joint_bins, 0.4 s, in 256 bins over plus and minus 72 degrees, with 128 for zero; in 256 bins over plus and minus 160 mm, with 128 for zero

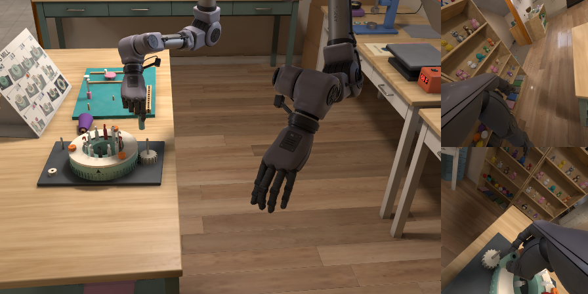R joints -12 7 115 32 -76 -45, 379 -219 168, 1 0 -100, 68 73 1, 5, tips 15 32 124, 22 60 125, 5 45 63, -12 42 56, -28 40 51. L joints 24 25 91 24 -78 0, 592 425 327, 0 0 -100, -100 0 0, 96, tips 15 12 123, 26 -105 124, 5 -106 125, -16 -106 122, -40 -102 103. Torso joints 787. Base. Camera 1295 816 947, -66 -51 -55, -62 78 3

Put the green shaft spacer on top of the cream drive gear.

134 120 120 125 123 115 0 129 126 129 128 131 129 128 128 127 128 128 127 128 129 128 128 128 128 128 128 128 255 128 128 128 128 128 128 128 128 128 128 128 128 128 128 128 128 128 128 128
